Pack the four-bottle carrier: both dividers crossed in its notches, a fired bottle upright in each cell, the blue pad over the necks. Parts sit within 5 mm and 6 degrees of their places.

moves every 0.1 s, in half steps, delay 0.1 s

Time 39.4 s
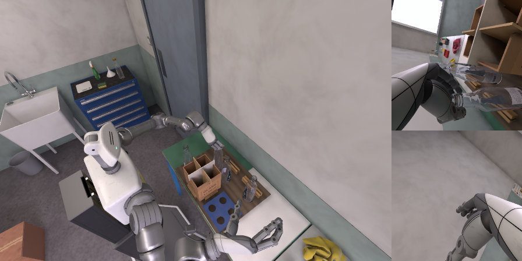C547 R531639293564499577574473439104t509490633i525612635m507613635r489613631e460714219 L514718420556581517471500596029t515472635i525428636m506428635r488427631e413712477

Li500499500m500502500r500505500
L497500501t502483496i499509498m500503499r500505500
Lt503469490i498517495m500507497r500503500
Lt503470490i498517495
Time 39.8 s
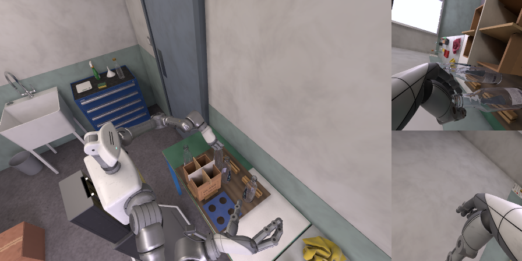C547 R531639293564499577574473439104t509490633i525612635m507613635r489613631e460714219 L514718420556581517471500596026t515471634i525428636m506429636r488434631e413712477

L497496501t503471489i498518494m500509496
L497484501t502473490i498517494
L497464501t502473490m500508496
L496434498502502501500t503471490i498519494m500509496
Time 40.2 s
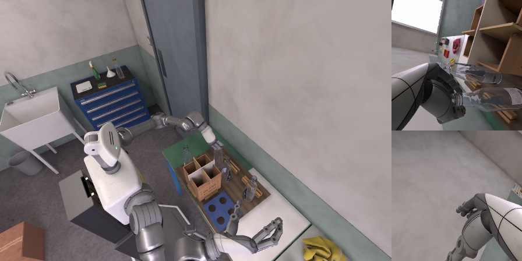C547 R531639293564499577574473439104t509490633i525612635m507613635r489613631e460714219 L514717420556581517471500596024t515469634i525428636m506429635r488434631e414711477

L495406498500506500500t503469488i498521493m500510496
L494390499500512500500t503470488i498520493
L493386501500516500500t503470488
L490386498500516500500t502471489
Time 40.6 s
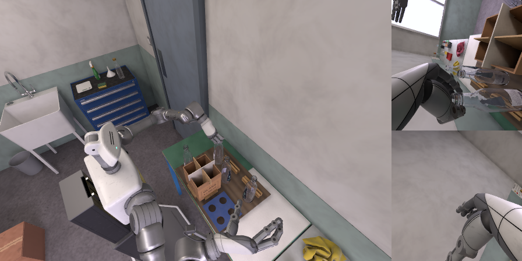C547 R531639293564499577574473439104t509490633i525612635m507613635r489613631e460714219 L514697420557581514477499597024t515469634i526428636m507429635r488434631e419694479

L484386493500516500500t502471489
L472390483500516500500t502471489
L461394474500516500500t502471489
L445406465500516500500t502471490
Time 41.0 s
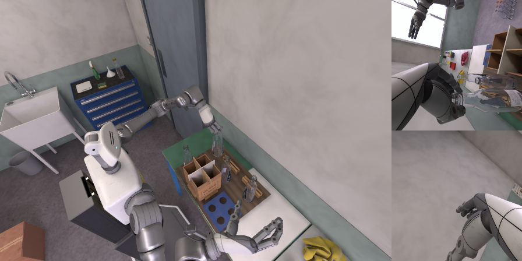C547 R531639293564499577574473439104t509490633i525612635m507613635r489613631e460714219 L510673417558581507489499599024t515469634i526428636m507429635r488434631e423678478

L435420458500516500500t502471490
L432440455498516499500t502472490
L434460456498516499500t502471490
L444480462500516500500t502471489
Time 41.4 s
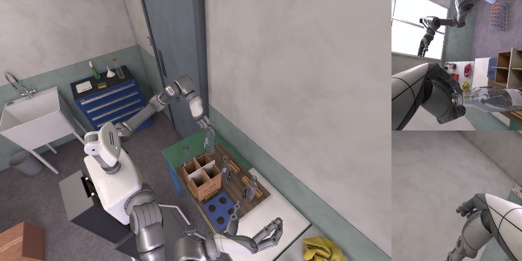C547 R531639293564499577574473439104t509490633i525612635m507613635r489613631e460714219 L497658407559581499502500600024t515469634i526428635m507429635r488434631e423670478

L456494472499514502500t502471489
L469512482499512502500t502471489
L479526489500510500500t502471490
L489518495t502471490
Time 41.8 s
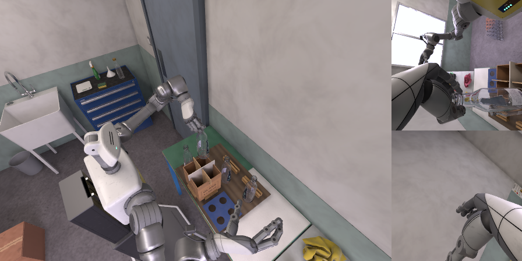C547 R531639293564499577574473439104t509490633i525612635m507613635r489613631e460714219 L489658401558581494512499599024t515469634i526428635m507429635r488434631e422673479

L494504499t502471490
Lt502471489
Lt502471489
Lt502471489
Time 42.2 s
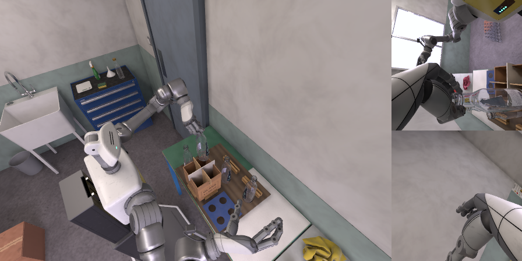C547 R531639293564499577574473439104t509490633i525612635m507613635r489613631e460714219 L489660401558581493513499599024t515469634i526428635m507429635r488434631e422673479

Lt502471490
L495504498t502473490i497518494
L494516493498502499500t502475491m500509496
L493524490t502476492i498517495
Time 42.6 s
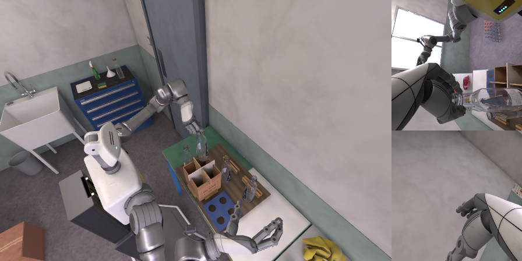C547 R531639293564499577574473439104t509490633i525612635m507613635r489613631e460714219 L489661401558581493513499599024t515469634i525428635m507429635r488434631e422674479

L493524490t501477492
L492522492t501477492i498516495m499508497
L493518490t501478493
L492522492t501478493
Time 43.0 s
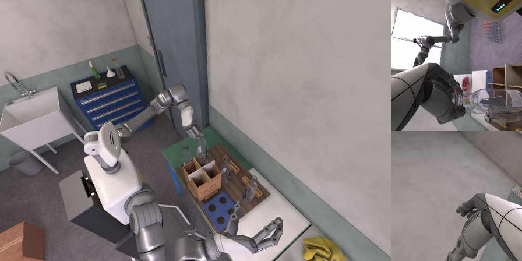C547 R531639293564499577574473439104t509490633i525612635m507613635r489613631e460714219 L488667398558581492514500599024t515469634i526428636m506429635r488434631e422679479

L495534498t501478493m500508497
L497552503t501478493e493550501
L498572505t501478493
L499588508t501478493
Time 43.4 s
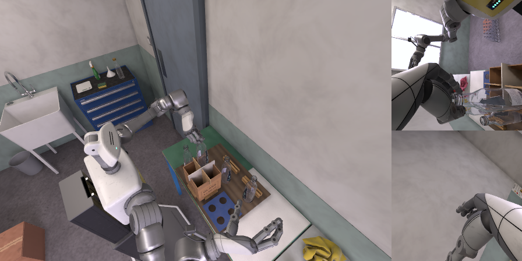C547 R531639293564499577574473439104t509490633i525612635m507613635r489613631e460714219 L488678398558581492514500599025t515469634i525428636m506429635r488434631e420689479

L501596512t501478493
L501600513t501478493
L500600515t501478493
L501590513t501478493
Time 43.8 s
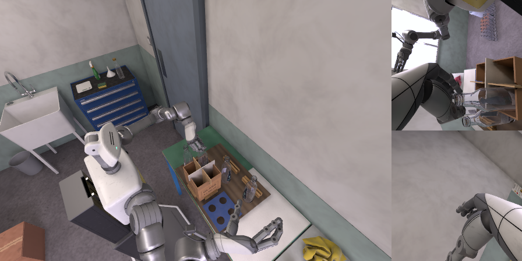C547 R531639293564499577574473439104t509490633i525612635m507613635r489613631e460714219 L489700400558581492514500599025t515469634i525428636m506429635r488434631e412706480

L500574511t501478493
L499552506t501478493
L497532503t501478493m500507497
L496514500t501478493
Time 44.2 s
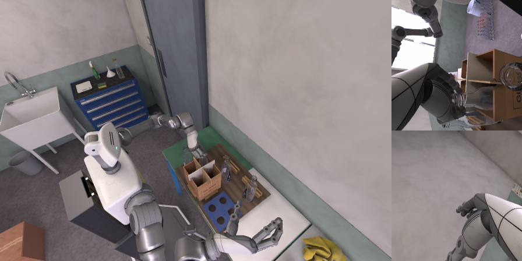C547 R531639293564499577574473439104t509490633i525612635m507613635r489613631e460714219 L490715402558581491514501599025t515470634i525428635m506430635r488434631e408715479

L496506500t501478493
Lt501478493
L497498501t501478493
Lt501478493
Lt501478493
